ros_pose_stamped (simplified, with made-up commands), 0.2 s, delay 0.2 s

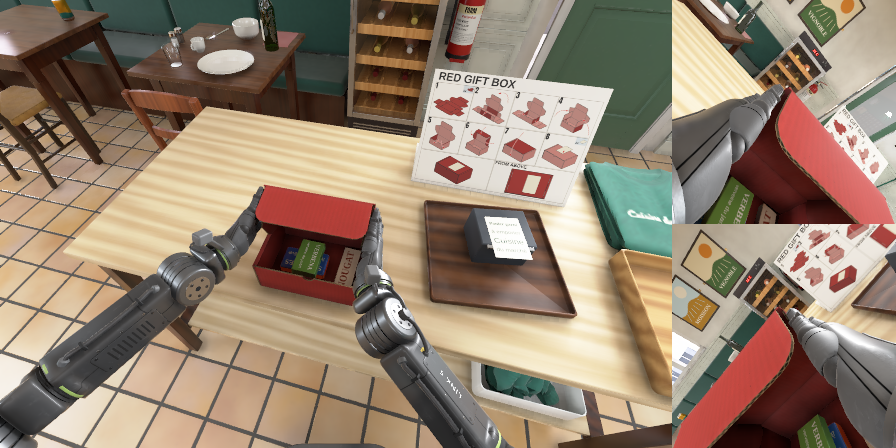R 496 -11 961, 68 73 -2, 72 -68 -14, 23, tips 46 88 62, 23 119 83, 3 128 85, -14 124 80, -34 104 71. L 523 97 963, 24 -97 -3, -96 -24 13, 24, tips 48 -87 63, 23 -117 85, 4 -129 86, -14 -122 81, -33 -102 72. Base. Head 0 50. Camera 129 1 1417, 64 0 -77, 0 -100 0
right_pose: {position: {x: 0.4960, y: -0.0105, z: 0.9606}, orientation: {x: -0.674, y: -0.237, z: -0.620, w: 0.324}}
right_gripper: {position: 0.0229}
right_thumb: {thumb_x: 0.0461, thumb_y: 0.0878, thumb_z: 0.0618}
right_index: {index_x: 0.0226, index_y: 0.1190, index_z: 0.0829}
right_middle: {middle_x: 0.0034, middle_y: 0.1277, middle_z: 0.0850}
right_ring: {ring_x: -0.0138, ring_y: 0.1236, ring_z: 0.0796}
right_little: {little_x: -0.0339, little_y: 0.1042, little_z: 0.0705}
left_pose: {position: {x: 0.5231, y: 0.0974, z: 0.9629}, orientation: {x: 0.592, y: -0.404, z: 0.520, w: 0.464}}
left_gripper: {position: 0.0235}
left_thumb: {thumb_x: 0.0479, thumb_y: -0.0867, thumb_z: 0.0627}
left_index: {index_x: 0.0227, index_y: -0.1167, index_z: 0.0854}
left_middle: {middle_x: 0.0042, middle_y: -0.1289, middle_z: 0.0860}
left_ring: {ring_x: -0.0139, ring_y: -0.1217, ring_z: 0.0814}
left_little: {little_x: -0.0331, little_y: -0.1022, little_z: 0.0721}
base: {forward: 0.0000, left: 0.0000, turn_left: 0.000}
head: {pan: -0.001, tilt: 0.878}

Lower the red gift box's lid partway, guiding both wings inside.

right_pose: {position: {x: 0.4648, y: 0.0034, z: 0.9437}, orientation: {x: -0.659, y: -0.266, z: -0.612, w: 0.347}}
right_gripper: {position: 0.0225}
right_thumb: {thumb_x: 0.0464, thumb_y: 0.0873, thumb_z: 0.0625}
right_index: {index_x: 0.0196, index_y: 0.1150, index_z: 0.0869}
right_middle: {middle_x: 0.0028, middle_y: 0.1271, middle_z: 0.0856}
right_ring: {ring_x: -0.0170, ring_y: 0.1121, ring_z: 0.0912}
right_little: {little_x: -0.0338, little_y: 0.1034, little_z: 0.0720}
left_pose: {position: {x: 0.4866, y: 0.0942, z: 0.9462}, orientation: {x: 0.575, y: -0.421, z: 0.512, w: 0.480}}
left_gripper: {position: 0.0217}
left_thumb: {thumb_x: 0.0482, thumb_y: -0.0870, thumb_z: 0.0628}
left_index: {index_x: 0.0215, index_y: -0.1174, index_z: 0.0849}
left_middle: {middle_x: 0.0026, middle_y: -0.1270, middle_z: 0.0859}
left_ring: {ring_x: -0.0190, ring_y: -0.1049, ring_z: 0.0963}
left_little: {little_x: -0.0329, little_y: -0.1000, little_z: 0.0743}
base: {forward: 0.0000, left: -0.0002, turn_left: 0.000}
